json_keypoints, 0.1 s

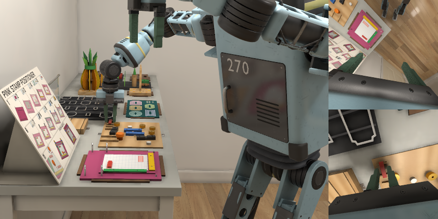R 241 -628 847, -1 0 -100, -87 50 0, 22. L 430 -43 1228, 0 0 -100, 0 100 0, 110. Base. Camera 978 879 1325, -54 -81 -25, -84 55 4
{"right": {"points": [242.3, -626.9, 967.3, 259.5, -638.0, 847.2, 223.2, -617.0, 847.4]}, "left": {"points": [430.2, -43.2, 1348.2, 430.3, 21.7, 1228.1, 430.1, -108.3, 1228.2]}, "base": [0.0, 0.0, 0.000]}

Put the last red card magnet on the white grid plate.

{"right": {"points": [242.2, -627.0, 967.6, 257.2, -636.8, 847.5, 225.2, -618.3, 847.6]}, "left": {"points": [430.3, -43.2, 1348.2, 430.4, 21.7, 1228.1, 430.2, -108.3, 1228.2]}, "base": [-0.1, 0.1, 0.000]}
